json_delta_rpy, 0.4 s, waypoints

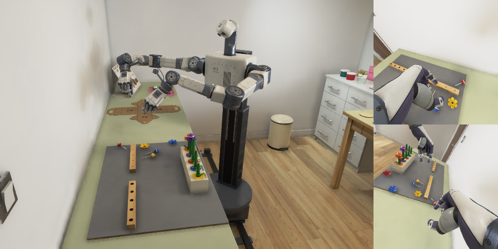R 470 -451 276, -10 16 -98, 84 54 0, 17, tips 15 24 125, 15 70 125, 6 43 74, -10 40 66, -21 39 60. L 605 -187 270, -11 -46 -88, -99 5 10, 22, tips 15 -21 125, 15 -73 126, 7 -43 74, -9 -40 66, -21 -39 60. Base. Camera 1625 765 806, -75 -52 -41, -57 82 1

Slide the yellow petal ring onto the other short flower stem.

{"right": {"position": {"x": -0.1, "y": 0.5, "z": 0.1}, "rotation": {"roll": 0.1, "pitch": 0.0, "yaw": 0.1}, "grip": 0.19, "thumb": {"thumb_x": 0.1, "thumb_y": 0.0, "thumb_z": 0.0}, "index": {"index_x": -0.1, "index_y": 0.4, "index_z": 0.0}, "middle": {"middle_x": -0.1, "middle_y": 0.2, "middle_z": 0.3}, "ring": {"ring_x": 0.0, "ring_y": 0.4, "ring_z": -0.5}, "little": {"little_x": -0.2, "little_y": 0.5, "little_z": -0.6}}, "left": {"position": {"x": -23.7, "y": -63.8, "z": 5.3}, "rotation": {"roll": 7.1, "pitch": -8.0, "yaw": 0.4}, "grip": 0.24, "thumb": {"thumb_x": -0.1, "thumb_y": -0.1, "thumb_z": 0.0}, "index": {"index_x": -0.1, "index_y": 0.2, "index_z": 0.0}, "middle": {"middle_x": -0.4, "middle_y": 0.0, "middle_z": -0.2}, "ring": {"ring_x": 0.0, "ring_y": -0.2, "ring_z": -0.6}, "little": {"little_x": 0.2, "little_y": 0.4, "little_z": -0.3}}, "base": {"forward": 0.1, "left": 0.1, "turn_left": 0.0}}
